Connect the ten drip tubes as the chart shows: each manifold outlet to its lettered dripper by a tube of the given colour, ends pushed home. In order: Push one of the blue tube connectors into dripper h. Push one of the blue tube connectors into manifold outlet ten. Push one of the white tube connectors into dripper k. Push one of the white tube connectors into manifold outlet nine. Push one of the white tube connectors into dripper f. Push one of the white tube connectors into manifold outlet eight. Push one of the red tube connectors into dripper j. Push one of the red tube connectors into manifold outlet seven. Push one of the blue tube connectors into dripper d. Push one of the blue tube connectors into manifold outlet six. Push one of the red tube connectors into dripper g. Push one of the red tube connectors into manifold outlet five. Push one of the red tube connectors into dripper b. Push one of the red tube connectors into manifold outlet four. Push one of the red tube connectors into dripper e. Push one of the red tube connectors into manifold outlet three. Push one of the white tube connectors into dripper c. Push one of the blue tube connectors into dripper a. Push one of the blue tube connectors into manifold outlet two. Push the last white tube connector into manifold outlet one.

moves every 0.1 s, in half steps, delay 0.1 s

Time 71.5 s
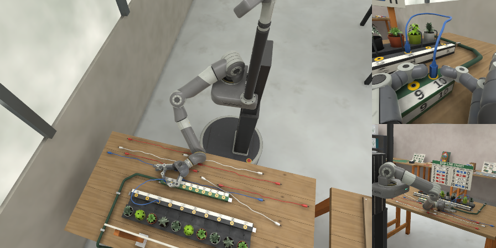C560 R428874360419506442442500581022t500477658i530615666m500522660r470610668e456805470

R512490510i500505496r500508493
R518482513506500498500i500504496
R523476517514500496500r500502498
R525466519524498491500r500502499
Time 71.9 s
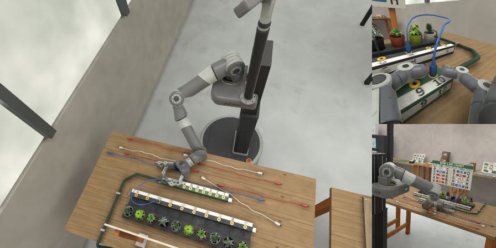C560 R431872362419508442442499581022t500476658i530623659m500522661r470623658e455804472

R525458519534498489500e472424513
R525460521542496487500e474408507
R525468527547494482500
R523480533549492480500
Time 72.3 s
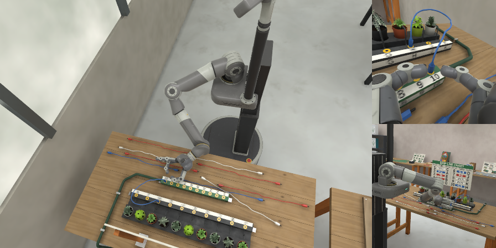C560 R437864368422531445438482577022t500476658i530624657m500522661r470625657e448784476

R525488537549488478500m500499499
R525496541549486478500t500501500
R526502545549484478500m500499500
R526504545547482476500
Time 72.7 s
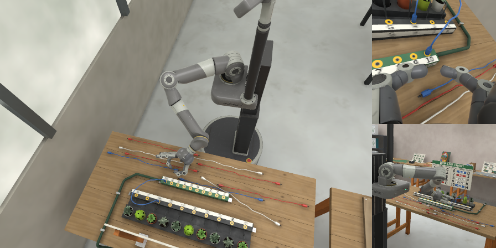C560 R442862375432557453429467563021t500477658i530624657m500521660r470625657e447767477

R526504543545480476500e506426514
R523504539543476478500e508438512
R519504535541472481500e510444508
R517502529538468487500e510454504
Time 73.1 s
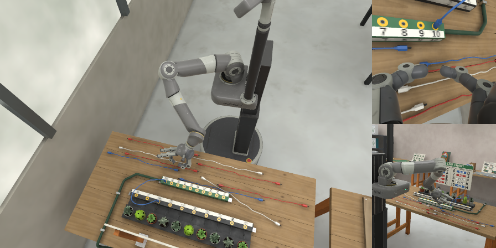C560 R448864385449579467416461538020t500477658i530624657m500521660r470625657e448751480

R515502526536464489500e508466504
R513502524534460491500e506474504
R511502522530456493500e504480506
R511502522528456493500e502488506
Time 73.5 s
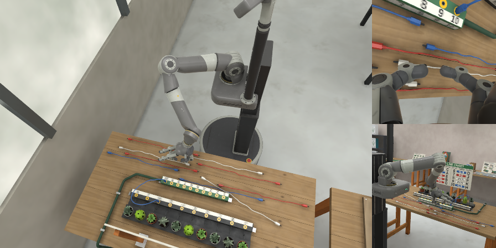C560 R452865392464591479407463497020t500477658i530624657m500521660r470625657e450742481

R511502522528456491500e500494508
R511504520528454489500e498500508
R511504520526454489500e496506508
R511504522522454489500e494510512
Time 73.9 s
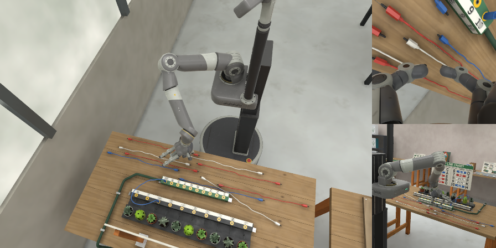C560 R454866397476596488413473459020t500477658i530624657m500521660r470625657e450742483

R511504522522454487500e492514514
R511502522520452487500e492518512
R511504522518452485500e492522512
R511504522518452485500e490526514
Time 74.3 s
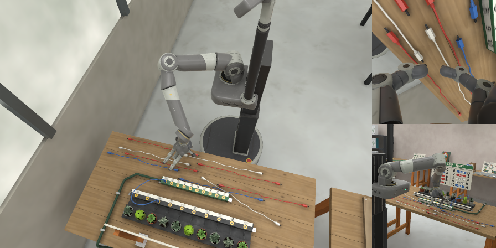C560 R457867402488599497433489427020t500477658i530624657m500521660r470625657e448746486

R511504520515454483500
R511512518513458484500
R507522516510464488500
R506528514508474490500
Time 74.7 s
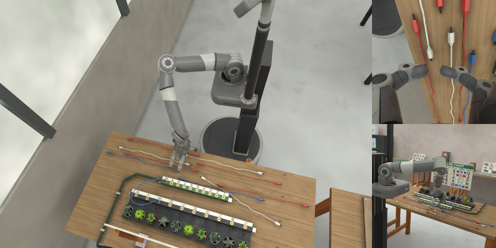C560 R460869406499600505461504408020t500477658i530624657m500521660r470625657e446753488

R504530510506484494500
R502528504502492498500
R502522500
R500512500500500500500
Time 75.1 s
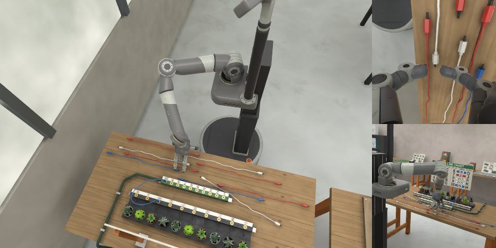C560 R461875408502600508472509405020t500477658i530624657m500521660r470625657e445757487

hold
hold
hold
R502508500
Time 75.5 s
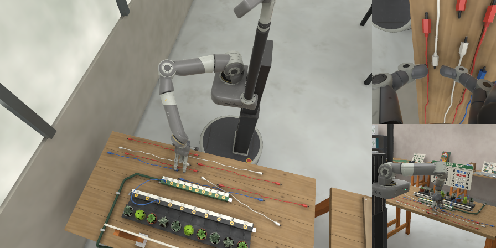C560 R461876408502600509472509405020t500477658i530624657m500521660r470625657e445758487

R502520498
R502530498500498500500
R502536498
R502530500
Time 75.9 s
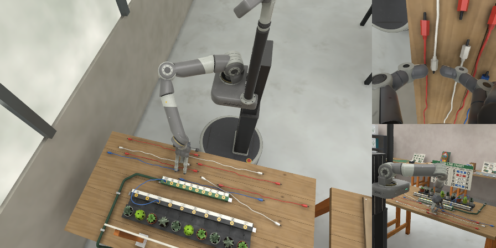C560 R461882408502600509473509404020t500477658i530624657m500521660r470625657e445762485

R502524500e498522502
R500516500r500502498
R500512502
Ri500499501
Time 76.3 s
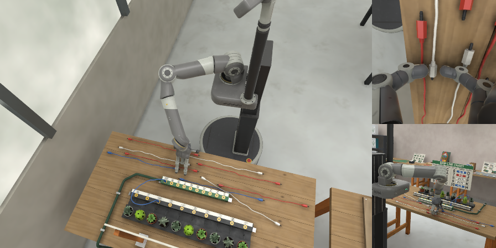C560 R461886408502600508473509404020t500477658i530625657m500521660r470626656e445765485

hold
R500502500
Rt500504500i500499501m500496500r500499501
Rt500505500m500495500
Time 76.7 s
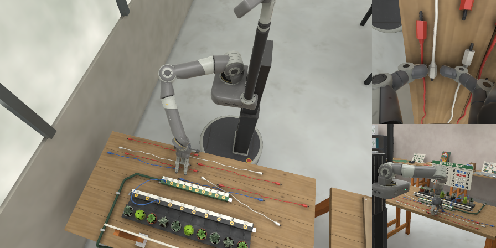C560 R461886408502600508472508404020t500477658i530625656m500521660r470626656e445766485

Rm500495500r500499501
Rt500504500m500495500
Rt500503500m500495500
Rt500503500m500495500
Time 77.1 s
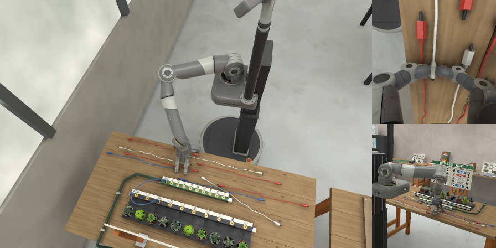C560 R461886408502600507472508404008t500483658i530625656m500514660r470626656e445766485

Rt500499499m500499499
Rt500505496i500496504m500490494r500497503
Rt500511492i500493506m500481487r500493506
Rt500516490m500475483r500490508
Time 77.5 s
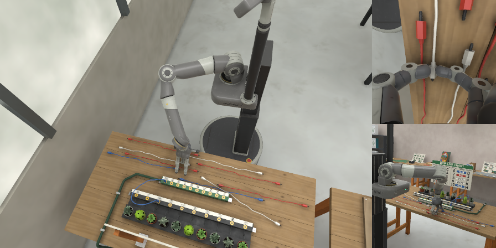C560 R461886407502600507472507404006t500483658i530624658m500512660r470624657e445766485

R500504502i500493506m500476484
Rt500517490i500492506m500475484r500492506
Rt500517489r500492506
Ri500492506
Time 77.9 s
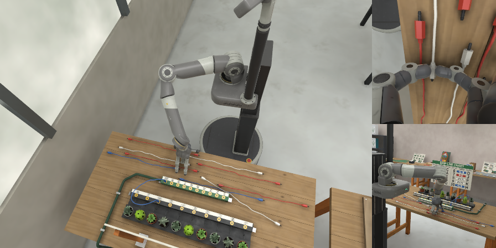C560 R461886407502600506472506404006t500483658i530620661m500512660r470620661e445766486

hold
Ri500492506m500475483r500492506
hold
hold
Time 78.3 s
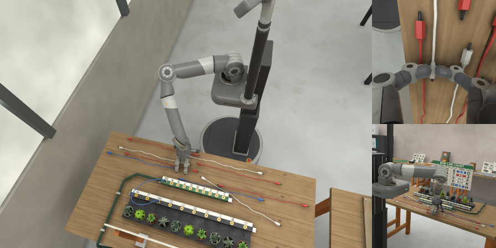C560 R461886407501600506472506404006t500483658i530619661m500512660r470619661e445766486

R500502504506502498500
R500494504506504500500
R496478506504512502500i500492506r500492506
R492458506500522504500i500492505r500492505
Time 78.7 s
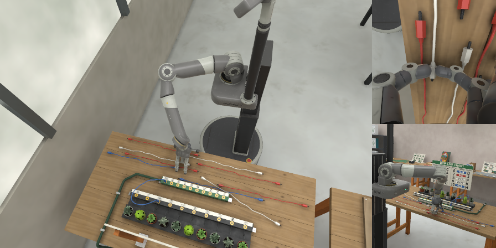C560 R461884408501600506470506405006t500483658i530615665m500512660r470614665e445765486

R480432507494532506500i500492505r500492505
R468416511490540508500i500492505r500492505e505430542
R457404518488548508500i500492505r500492505e512420550
R449398520488550508500i500492505r500492505e518414555
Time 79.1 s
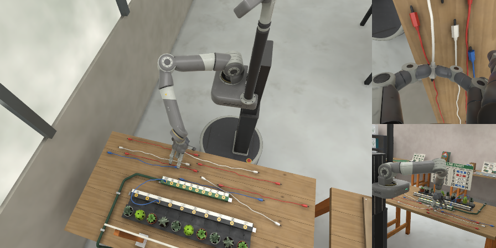C560 R454866410495600499441497419006t500483658i530603672m500512660r470603672e446747495

R445394520486550508500i500493503r500493503e524414557
R445394520484550507500e530418559
R445394520484550505500e536422557
R445394520482550505500i500498501r500498501e540428555
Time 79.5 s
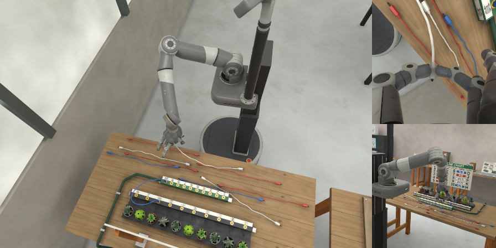C560 R443845414489599492418486444006t500483658i530596675m500512660r470596675e451733505

R445398522482550505500e542432555
R447402524480548503500
R449406530478548501500
R453412538478548501500
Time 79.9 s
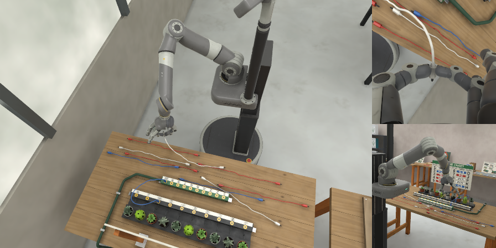C560 R429820419480596481403478487006t500483658i530595676m500512660r470595676e463714521

R458416547478548501500
R460420555476548499500
R462424561474546497500
R462426565474546495500
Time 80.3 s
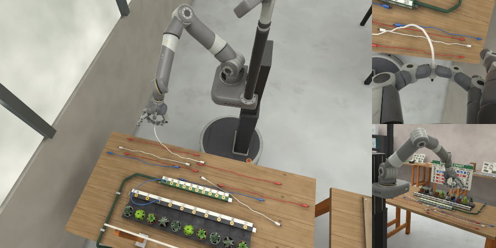C560 R421804429473593474405479522006t500483658i530595676m500512660r470595676e473705531

R462426567474546495500
R464428563474544495500
R468434557474538495500
R472446547478532495500
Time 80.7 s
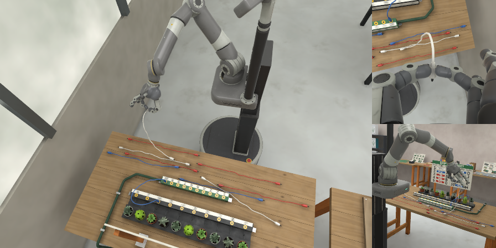C560 R412786444465587465420492559006t500483658i530595676m500512660r470595676e491699547

R479462535484524495500
R487474520490514496500
R492488510496506498500
hold
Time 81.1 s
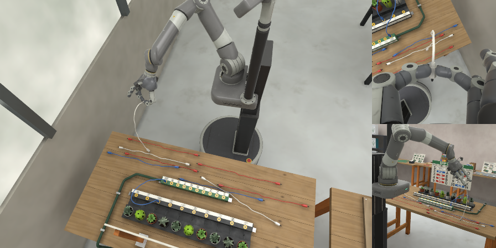C560 R409779450463585462428500569006t500483658i530595676m500512660r470595676e495699551

hold
R500500498
hold
hold
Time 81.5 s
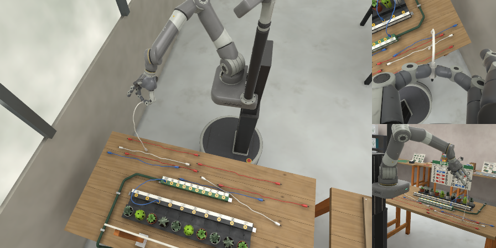C560 R409780450464585462428500569006t500483658i530595676m500512660r470595676e495699551

hold
hold
R504512494498500502500
R506528486496500504500
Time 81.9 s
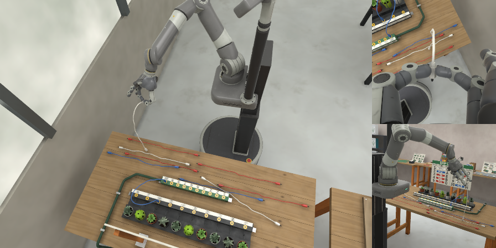C560 R409780450463585462428500569006t500483658i530595676m500512660r470595676e495699551

R507548476492502508500
R511562468490502510500
R513556470490500510500
R511544476492500508500
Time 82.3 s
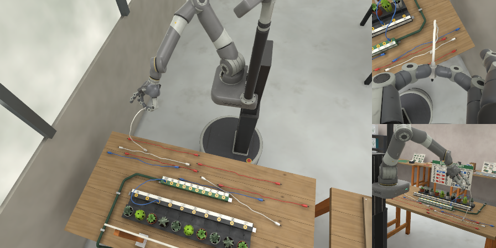C560 R411791444458580457428500570005t500483658i530595676m500512660r470595676e494697547

R509538482494500506500
R507538482494500506500
R507538482494500506500
R511534484496500504500e506472436
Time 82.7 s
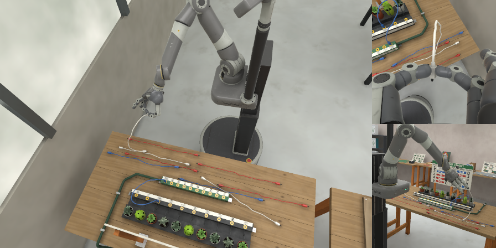C560 R412800439455576454428500570005t500483658i530595676m500512660r470595676e494692537

R510524488496500502500e486506492
R504516494496502502500e471530533
R500514496496502504500e467536539
R502514488498500504500t500517488m500476484e467536533
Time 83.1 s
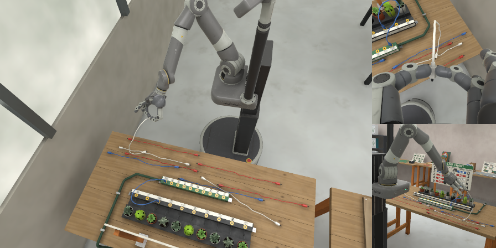C560 R414805437453574452429500570005t500483658i530595676m500512660r470595676e491692533

R504516486498500504500e467536527
R504516488498502504500e469534523
R504516490496502504500e471534521
R504516490
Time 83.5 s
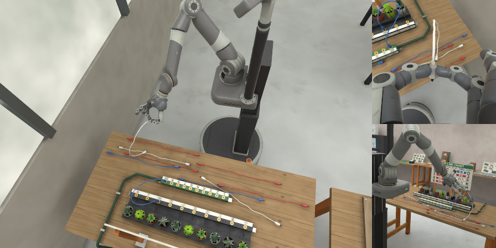C560 R414809434450572451429499570005t500483658i530595676m500512660r470595676e484699539

R504516490498500502500
R506518490498500504500e474530513
R509528480496504506500e458542503
R514548455496510512500e429562476
